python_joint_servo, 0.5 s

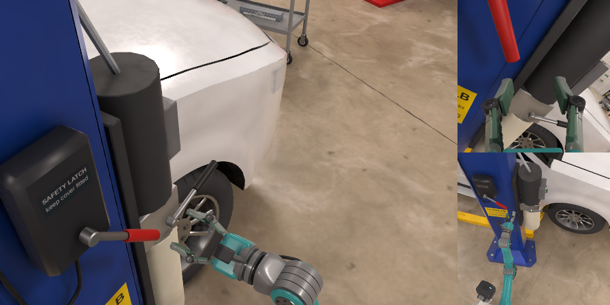R joints -32 68 101 -6 -79 -36, 973 394 1509, 90 44 0, 35 -72 60, 57. Camera 465 618 2194, 64 -40 -66, -53 -85 1
arm.servo_j([-0.561, 1.188, 1.758, -0.106, -1.376, -0.622])
arm.gripper.move(0.057)

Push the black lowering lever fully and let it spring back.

arm.servo_j([-0.356, 1.088, 1.785, 0.106, -1.304, -0.519])
arm.gripper.move(0.009)
